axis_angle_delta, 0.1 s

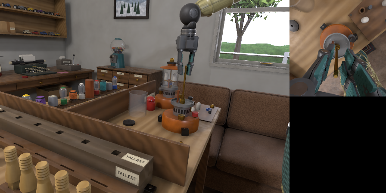R 609 -44 252, -2 1 -100, -70 -71 1, 24. Camera 170 702 358, 64 -72 -27, -73 -68 5

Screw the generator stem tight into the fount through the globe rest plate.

position: 0.3 0.6 0.0; rotation: 0.00 0.00 1.00 25.6
